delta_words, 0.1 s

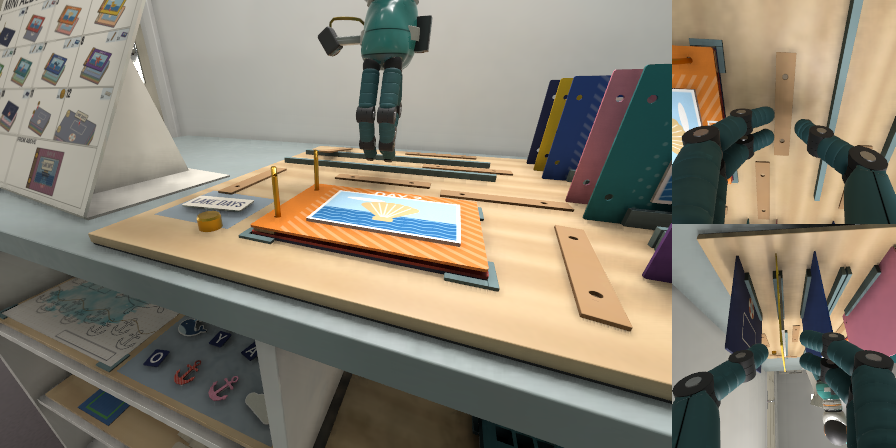R 475 -32 356, -66 71 24, -36 -1 -93, 28, tips 0 -23 145, 12 22 146, -12 22 146. L 60 59 365, 0 100 0, 37 0 93, 18, tips 0 18 145, 12 -17 146, -12 -16 146. Base. Head 13 25. Camera 897, 0 42 91, 100 0 0

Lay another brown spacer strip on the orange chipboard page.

R left 16 down 17 away 7 tipaway 0 open 1t500500500i500500500m500500500 L left 1 down 26 near 1 tipaway 0 open 1t500500500i500500500m500500500 B500500500
